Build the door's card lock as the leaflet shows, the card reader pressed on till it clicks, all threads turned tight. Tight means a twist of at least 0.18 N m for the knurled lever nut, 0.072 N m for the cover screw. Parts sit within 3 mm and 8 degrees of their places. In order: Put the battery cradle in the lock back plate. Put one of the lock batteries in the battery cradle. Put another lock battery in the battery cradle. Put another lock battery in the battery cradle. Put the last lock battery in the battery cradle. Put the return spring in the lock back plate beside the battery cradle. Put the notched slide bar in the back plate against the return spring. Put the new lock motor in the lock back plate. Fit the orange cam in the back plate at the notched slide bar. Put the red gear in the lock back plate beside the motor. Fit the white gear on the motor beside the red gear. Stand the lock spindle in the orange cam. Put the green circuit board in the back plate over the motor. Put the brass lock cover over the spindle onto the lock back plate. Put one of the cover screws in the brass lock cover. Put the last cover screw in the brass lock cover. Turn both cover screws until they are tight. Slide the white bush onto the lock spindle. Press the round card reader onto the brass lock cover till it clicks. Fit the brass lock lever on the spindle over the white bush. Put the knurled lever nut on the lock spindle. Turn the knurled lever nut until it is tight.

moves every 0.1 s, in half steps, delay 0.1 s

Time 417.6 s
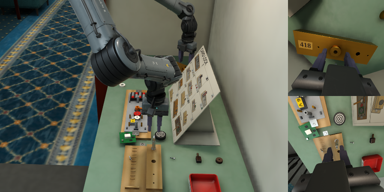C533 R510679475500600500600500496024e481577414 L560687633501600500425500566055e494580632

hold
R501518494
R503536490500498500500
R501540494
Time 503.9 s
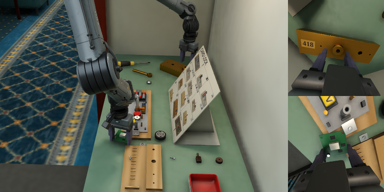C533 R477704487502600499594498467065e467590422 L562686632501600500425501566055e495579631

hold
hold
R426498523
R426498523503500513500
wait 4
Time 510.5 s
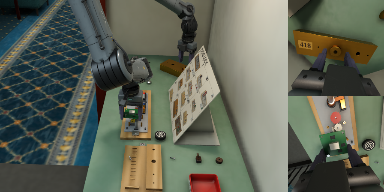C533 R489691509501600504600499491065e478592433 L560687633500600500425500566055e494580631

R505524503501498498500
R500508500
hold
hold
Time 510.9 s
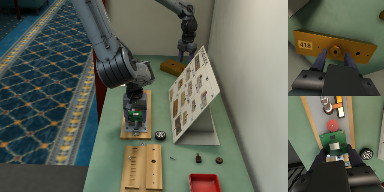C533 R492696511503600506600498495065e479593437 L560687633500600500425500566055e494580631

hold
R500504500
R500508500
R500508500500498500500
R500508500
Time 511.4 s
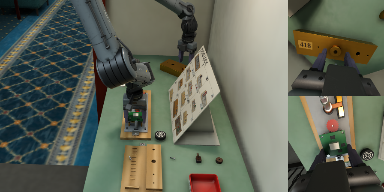C533 R492697511503600506600498495065e479593437 L560687633500600500425500566055e495580631

R501508498
R500508500
R500508500
R500506500
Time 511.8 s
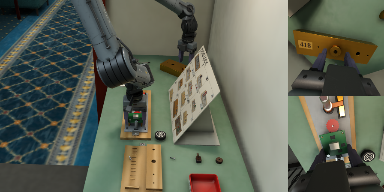C533 R492699511503600506600498496065e479593438 L560687633500600500425500566055e494580631

R500504500
hold
hold
R498500499500500500510 L504514504
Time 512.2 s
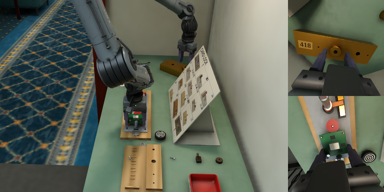C533 R492700511503600506600498496065e479593438 L560687633500600500425500566055e494580631

R498500499500500500509 L507528508
L506532505499500502500
L504532504
L506526505
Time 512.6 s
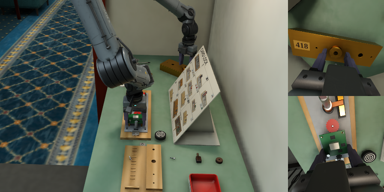C533 R492700511503600506600498496067e479593438 L561692634499600500425500566055e500579626

R500500500 L499522502
L498514499
hold
hold
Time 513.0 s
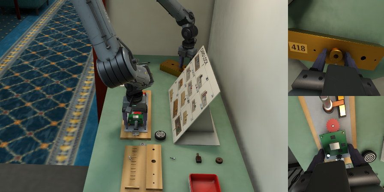C533 R492700511503600506600498496074e479593438 L561696634499600500425500566055e508576617

L500500500500500500475
hold
hold
hold
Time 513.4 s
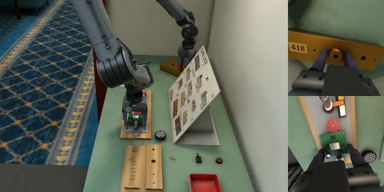C533 R492700511503600506600498496074e479593438 L561696634499600500425500566051e508576617

hold
hold
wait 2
R501484498 L505480503501498498500
R501468498 L497466496500496500500
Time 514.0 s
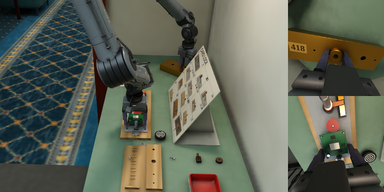C533 R492699511503600506600498496074e479593438 L561696634500600500425500566042e508576617

R507462495500504500500 L479462485499490502500
R513468473499508502500 L462462472500480500500
R522472455499512502500 L454462463500472500500
R530472444497516501500e503476459 L449460454498464499500
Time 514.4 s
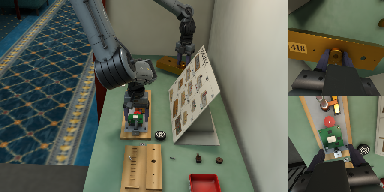C533 R494692507502600505600498492074e479592434 L555688630499600501417499556042e494580632

R540474428497520501500 L441454444498454499500
R547476416497524501500 L433450437498448499500
R545476411496526503500 L433450433498448499500
R546474413498526504500 L436448432499448502500
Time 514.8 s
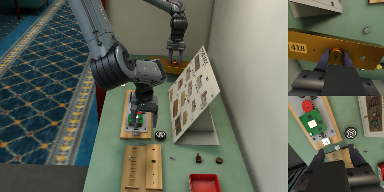C533 R502686490502600503597499475074e478586423 L541678618500600500403500524042e476584641

R548474414499526502500 L439446429499448502500e464508504
R547476412497524501500 L442448424498448499500e483494516
R546476413496524503500 L442450424500448500500e499484520
R541478427496522503500 L441460421499446502500e512486513
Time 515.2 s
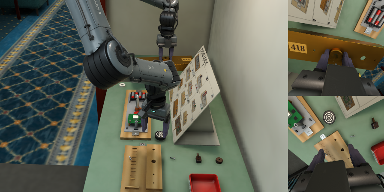C533 R512680471501600501590500457074e477578413 L527667603500600500401500483042e468585643

R532484445497516501500 L443476413497444501500e520492501
R516492468499510502500 L441492408497442501500e528502489
R507496486 L443498404499440502500e534508477
L449500405499440502500e541512467
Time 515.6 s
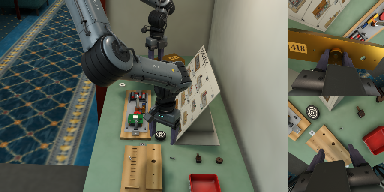C533 R518677460499600500585501448074e476574408 L513663584500600500418500443042e471583644

L452500404499440502500e547514456
L454500401500440500500e557512448
L457500398500442500500e571506439
L460502402499442502500e571504430
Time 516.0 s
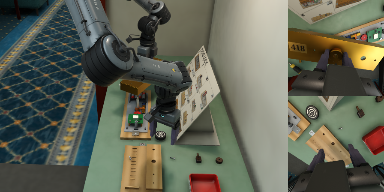C533 R518677460499600500585501448074e477573408 L502664563500600500452501412042e481586634

L463504403499442502500e563506420
L470508413500450500500e550506422
L479510431500464500500e534504437
L487506460499478502500e519500462
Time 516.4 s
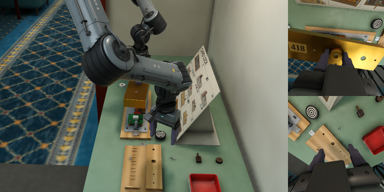C533 R518677460499600500585500448074e477573408 L495666543500600500490500400042e494588617

L495500484e509498487
hold
L502498501
hold
R500500500 L502506501501498498500
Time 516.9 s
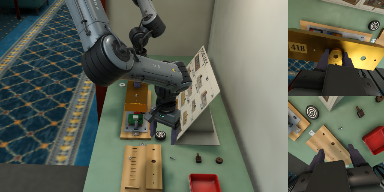C533 R518677460499600500585501448074e477573408 L494667539499600500496500400042e497588612

L502522501
L499534502499498497500
L499540502
L500540500500500500500
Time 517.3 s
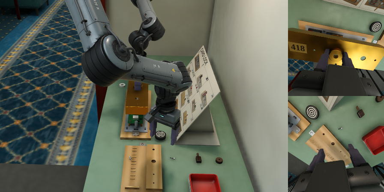C533 R518677460499600500585500448074e477573408 L494673540501600500498500400042e494589613

L501540498
L500538500
L499534502
L500524500
